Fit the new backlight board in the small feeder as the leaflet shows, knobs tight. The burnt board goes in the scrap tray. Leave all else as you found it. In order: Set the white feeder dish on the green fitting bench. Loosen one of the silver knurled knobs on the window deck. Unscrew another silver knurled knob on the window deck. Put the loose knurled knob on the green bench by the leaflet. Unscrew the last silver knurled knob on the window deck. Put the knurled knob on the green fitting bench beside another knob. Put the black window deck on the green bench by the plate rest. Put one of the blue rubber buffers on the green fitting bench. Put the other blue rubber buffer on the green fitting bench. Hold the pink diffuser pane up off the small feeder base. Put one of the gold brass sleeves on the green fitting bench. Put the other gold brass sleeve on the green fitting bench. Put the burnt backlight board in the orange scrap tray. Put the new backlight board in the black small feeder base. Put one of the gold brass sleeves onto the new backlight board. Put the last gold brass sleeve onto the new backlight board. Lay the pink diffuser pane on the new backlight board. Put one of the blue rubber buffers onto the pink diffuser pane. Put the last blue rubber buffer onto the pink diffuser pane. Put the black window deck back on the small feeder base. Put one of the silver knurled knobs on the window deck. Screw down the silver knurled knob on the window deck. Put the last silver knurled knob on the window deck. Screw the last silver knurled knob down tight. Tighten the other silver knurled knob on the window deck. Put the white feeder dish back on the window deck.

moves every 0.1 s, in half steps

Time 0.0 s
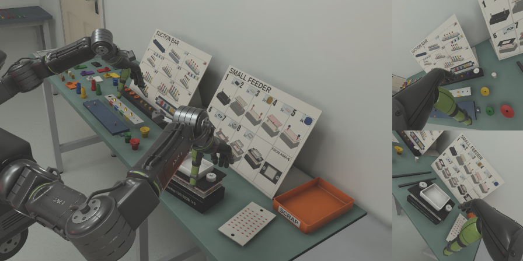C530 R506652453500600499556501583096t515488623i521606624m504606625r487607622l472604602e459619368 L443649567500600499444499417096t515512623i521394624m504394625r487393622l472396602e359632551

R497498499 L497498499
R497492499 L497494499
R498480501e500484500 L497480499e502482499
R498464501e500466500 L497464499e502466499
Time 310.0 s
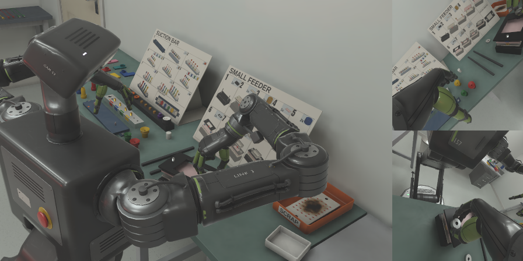C530 R512668472500600499401500485020t515531624i523565625m505565625r490540561l479539555e551614407 L432652539500600500408500462096t515509624i521397625m504398625r488397622l472398604e338623513

R499496498501592502500t503523492i499489496m501490496l500500498
R499496498500594500500t502521492m501491496r500501497l500501498e512478420
R499496498500594500500t502520493i498490497l500501498
R499496498502590499500i498490497
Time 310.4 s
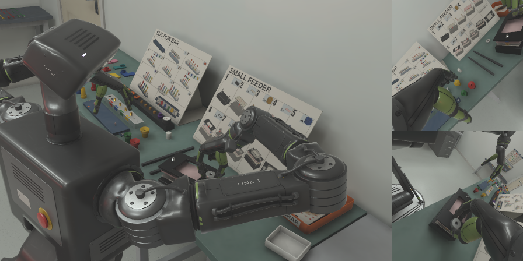C530 R512668472500600499419501559020t515530624i524565625m507565624r491541557l479540552e554610391 L432652539500600500408500462096t515509624i521397625m504398625r488397622l472398604e338623513

R499496498503584501500r499501499l500501499e493454450
R500498500501576502500t502522493e486438466
R500498500500570500500t503523492i498489497r499501499l500501499
R500498500500566500500
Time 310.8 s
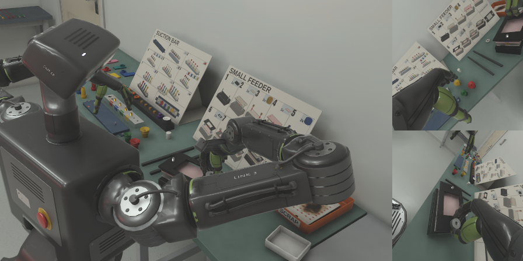C530 R512668472500600500462500592020t515530624i524565625m507565624r490542556l478541551e551598384 L432652539500600500408500462096t515509624i521397625m504398625r488397622l472398604e338623513

R499498498500564500500e490472499
R499498498500564500500e503508505
R502498499500572500500e513534518
R503498501501578502500e509528534
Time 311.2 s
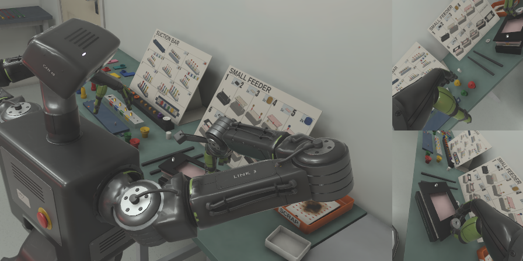C530 R511667471500600500511500599020t515530624i524566625m507565624r490542556l478542551e551598385 L432652539500600500408500462096t515509624i521397625m504398625r488397622l472398604e338623513

R503498501500586500500
R503498501500590500500
R501498502500594500500
R503498501500594500500e465476599
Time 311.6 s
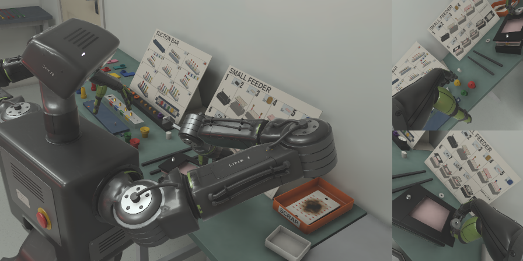C530 R511667472499600500563500578020t516530624i524565625m507565624r490542556l478542551e549597400 L431652539500600500408500461096t515509624i521397625m504398625r488397622l472398604e338623513

R503498501499594498500e455470598
R503498501499594498500e451472592
R504498500497594499500t502522492m499492497r500501499
R504498500498594501500e458494568
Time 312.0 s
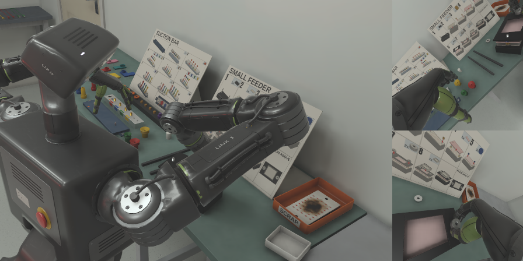C530 R511667472500600500599500512020t515530624i523565625m506564624r490542556l478542551e540592419 L431652539500600500408500461096t515509624i521397625m504398625r488397622l472398604e338623513

R503498498498594501500e453482557
R503498498498594501500
R503498498498594501500e464494541
R502498496498588501500e465486531
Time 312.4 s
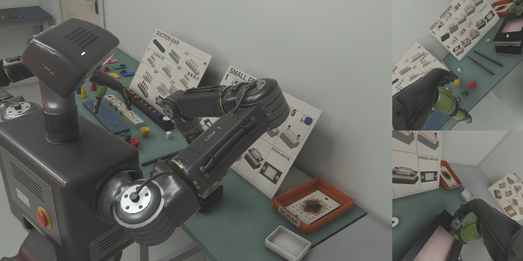C530 R511667472500600500585500447020t514529624i523564625m506564624r490543556l478542551e532591429 L432652539500600500408500461096t515509624i521397625m504398625r488397622l472398604e338623513

R502498496498556501500
R502498496498522501500
hold
hold
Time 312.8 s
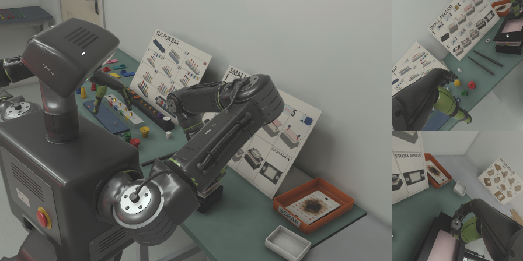C530 R512667472501600500574499433020t514530624i523564625m506564624r490543556l478542551e529589432 L432652539500600500408500462096t515509624i521397625m504398625r488397622l472398604e338623513

R502498496500486500500t503517495i499493498m500494498
R502498496500468500500t501506498i500497499m500498499
R502498496499436503500t500499500i500501500m500501500
R502498496499404503500t499497500i500503500m500504500e520480460
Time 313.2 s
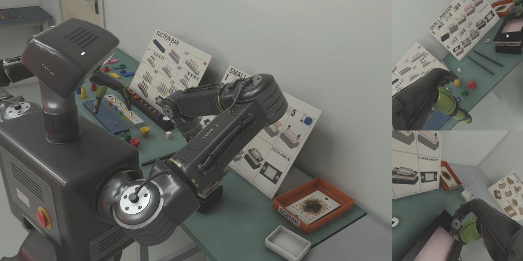C530 R512667472500600500593500463023t516527624i524565625m505565624r490543556l478542551e530588429 L432652539500600500408500462096t515509624i521397625m504398625r488397622l472398604e338623513

R502498496500388500500t499496500i500505500m500505500
R500498496500386500500
R500498496500386500500i500502500m500501500e545496421
R501498497500388500500t500499500r500499502l500499502
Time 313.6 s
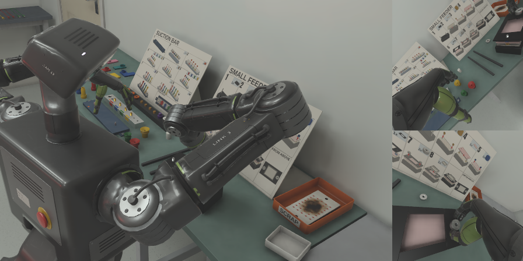C530 R512667472500600500590500544031t515524624i524569625m505569624r490543556l478542551e538586415 L432652539500600500408500462096t515509624i521397625m504398625r488397622l472398604e338623513

R501500497500388500500i500501500m500501500r500499504l500499503e551518396
R501500497500388500500t500499500m501501501r500499503
R501498497500396500500r500499506l501499505e537530397
R501498497501406502500r500500504e521518416
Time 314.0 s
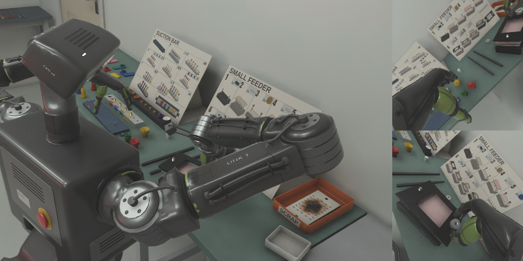C530 R512667472501600499540501592032t515523624i524570625m506570625r490541560l478540554e547591394 L432652539500600500408500462096t515509624i521397625m504398625r488397622l472398604e338623513

R501498497501416502500r500500504l500500503e509504438
R501498497501428502500m500501500r500500502l500500502
R502496499501436502500r500500502
R503496501503440501500e515532482
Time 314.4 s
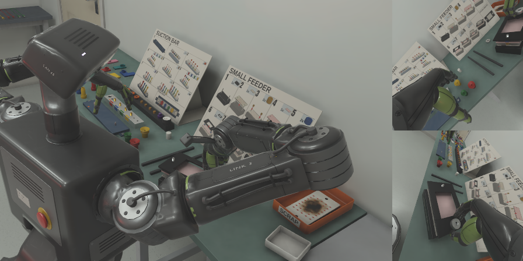C530 R511667472500600499480501598033t515523624i524570625m506571625r490541565l478540558e549592385 L432652539500600500408500461096t515509624i521397625m504398625r488397622l472398604e338623513

R503498501503438501500r500500501l501500501
R502498499501436502500r500499501
R502498499500434500500l500499501
R501498497500430500500
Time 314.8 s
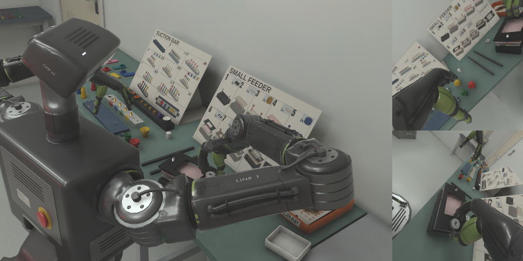C530 R512667472500600500437500578033t515523624i524570625m506571625r490540566l478539559e553602385 L432652539500600500408500462096t515509624i521397625m504398625r488397622l472398604e338623513

R499500498500418500500
R499500498500406500500e503538559
R500498500502396499500l501500500
R500498500503390501500e487524593
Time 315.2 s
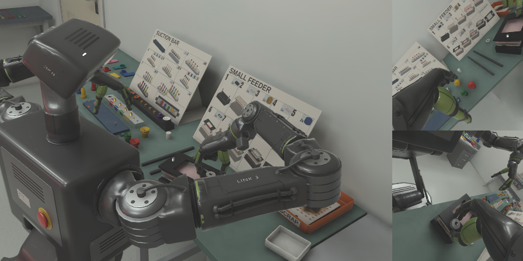C530 R512667472500600500402500518033t515523624i524570625m506571625r490540566l479539560e554611396 L432652539500600500408500461096t515509624i521397625m504398625r488397622l472398604e338623513

R499500498500388500500
R501500497499386498500e468504600
R501500497501386497500
R501498497501392497500e460496584
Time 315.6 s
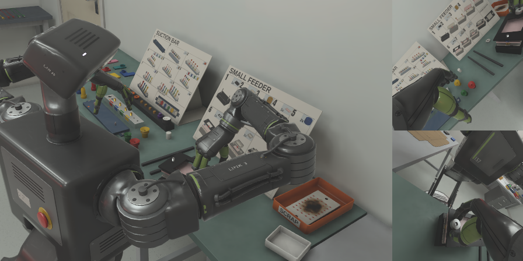C530 R512667472499600500415499448033t515523624i524570625m506571625r490540566l479539560e548614417 L432653539500600500408500462096t515509624i521397625m504398625r488397622l472398604e338623513

R501498497501428497500
hold
hold
R501500497499500498500
